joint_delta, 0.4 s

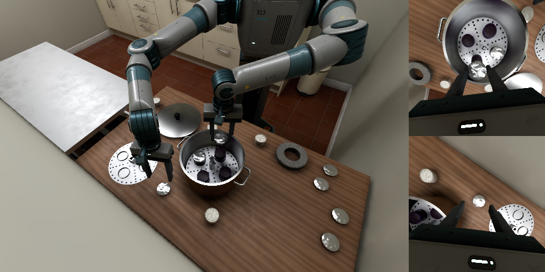R joints 82 40 -83 65 -101 80 -153, 784 -384 939, 17 0 -99, -3 -100 0, 74. L joints 100 -9 -108 69 106 -76 79, 607 -171 983, 0 0 -100, 8 -100 0, 57. Torso joints 743. Base. Camera 1054 -147 1586, -59 -12 -80, -16 99 -4

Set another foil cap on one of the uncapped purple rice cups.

R444479489447469437560500 L500499499502497503502498 B500500500
